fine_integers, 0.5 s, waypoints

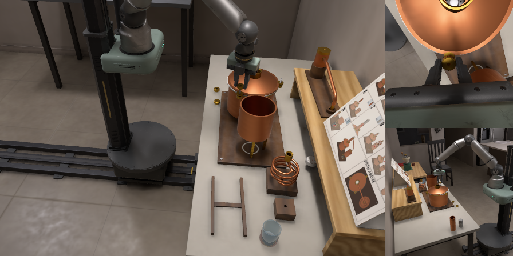R 521 -299 906, 3 10 -100, 94 -35 -1, 27. Base. Camera 431 -1342 1596, -7 74 -67, 99 10 1
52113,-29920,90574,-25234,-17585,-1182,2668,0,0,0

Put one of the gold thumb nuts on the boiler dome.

52119,-29926,89390,-25208,-17565,-1303,2064,0,0,0
